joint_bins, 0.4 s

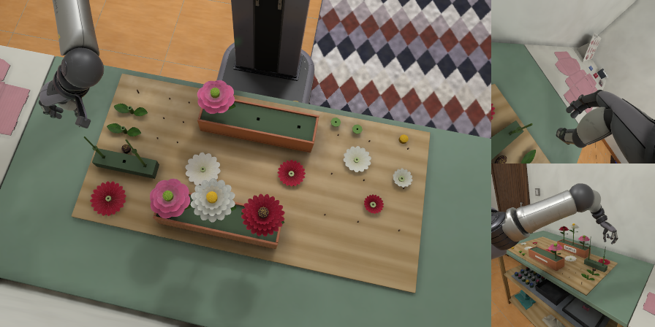R joints 124 40 44 78 -96 -88 111, 573 -334 1009, 0 0 -100, 13 -99 0, 29, tips 13 19 105, 20 60 105, 5 60 106, -9 33 56. Torso joints 766. Base. Camera 887 141 1859, -31 -8 -95, -21 98 -1

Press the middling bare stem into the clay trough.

112 112 132 107 131 133 128 92 128 128 128 128 128 128 128 128 128 128 128 128 128 128 128 128
